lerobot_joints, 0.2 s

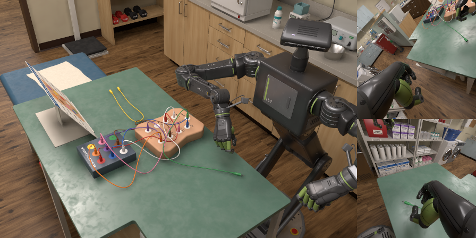R joints 75 37 -74 125 69 -62 60, 361 31 1010, -27 33 -91, 80 61 -1, 10, tips 17 29 106, 18 65 108, 6 43 74, -10 40 66, -21 39 60. L joints 79 90 -57 101 109 -77 -23, 406 431 1107, 0 0 -100, -82 58 0, 12, tips 18 -28 106, 17 -66 108, 6 -44 74, -10 -41 66, -21 -39 60. Torso joints 429. Base. Camera 1148 742 1989, -45 -64 -62, -82 57 1
{"right_j1.pos": 74.9, "right_j2.pos": 36.8, "right_j3.pos": -74.3, "right_j4.pos": 125.5, "right_j5.pos": 68.9, "right_j6.pos": -61.7, "right_j7.pos": 59.9, "right_grip.pos": 10, "right_thumb_x.pos": 17.2, "right_thumb_y.pos": 29.3, "right_thumb_z.pos": 106.5, "right_index_x.pos": 17.5, "right_index_y.pos": 64.7, "right_index_z.pos": 107.7, "right_middle_x.pos": 6.1, "right_middle_y.pos": 43.4, "right_middle_z.pos": 74.0, "right_ring_x.pos": -9.8, "right_ring_y.pos": 40.2, "right_ring_z.pos": 65.9, "right_little_x.pos": -21.0, "right_little_y.pos": 39.2, "right_little_z.pos": 59.8, "left_j1.pos": 78.5, "left_j2.pos": 90.2, "left_j3.pos": -56.5, "left_j4.pos": 100.9, "left_j5.pos": 108.8, "left_j6.pos": -77.3, "left_j7.pos": -22.6, "left_grip.pos": 12, "left_thumb_x.pos": 17.8, "left_thumb_y.pos": -27.8, "left_thumb_z.pos": 106.3, "left_index_x.pos": 17.3, "left_index_y.pos": -66.0, "left_index_z.pos": 108.0, "left_middle_x.pos": 6.1, "left_middle_y.pos": -43.6, "left_middle_z.pos": 74.2, "left_ring_x.pos": -9.6, "left_ring_y.pos": -40.6, "left_ring_z.pos": 65.6, "left_little_x.pos": -21.4, "left_little_y.pos": -38.7, "left_little_z.pos": 59.8, "t1.pos": 428.7, "forward.pos": 0.0, "left.pos": 0.0, "turn_left.pos": 0.0}

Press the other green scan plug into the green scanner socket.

{"right_j1.pos": 68.5, "right_j2.pos": 34.5, "right_j3.pos": -77.6, "right_j4.pos": 123.3, "right_j5.pos": 60.8, "right_j6.pos": -57.5, "right_j7.pos": 60.5, "right_grip.pos": 11, "right_thumb_x.pos": 17.7, "right_thumb_y.pos": 28.8, "right_thumb_z.pos": 106.1, "right_index_x.pos": 17.5, "right_index_y.pos": 64.7, "right_index_z.pos": 107.7, "right_middle_x.pos": 5.8, "right_middle_y.pos": 43.8, "right_middle_z.pos": 73.5, "right_ring_x.pos": -9.8, "right_ring_y.pos": 39.9, "right_ring_z.pos": 66.4, "right_little_x.pos": -21.2, "right_little_y.pos": 39.2, "right_little_z.pos": 59.5, "left_j1.pos": 78.6, "left_j2.pos": 90.2, "left_j3.pos": -56.5, "left_j4.pos": 101.0, "left_j5.pos": 108.8, "left_j6.pos": -77.3, "left_j7.pos": -22.5, "left_grip.pos": 13, "left_thumb_x.pos": 17.4, "left_thumb_y.pos": -27.9, "left_thumb_z.pos": 107.0, "left_index_x.pos": 17.8, "left_index_y.pos": -66.5, "left_index_z.pos": 108.1, "left_middle_x.pos": 6.0, "left_middle_y.pos": -44.0, "left_middle_z.pos": 74.3, "left_ring_x.pos": -9.6, "left_ring_y.pos": -40.7, "left_ring_z.pos": 65.2, "left_little_x.pos": -21.2, "left_little_y.pos": -38.6, "left_little_z.pos": 59.8, "t1.pos": 428.6, "forward.pos": 0.0, "left.pos": 0.0, "turn_left.pos": 0.0}
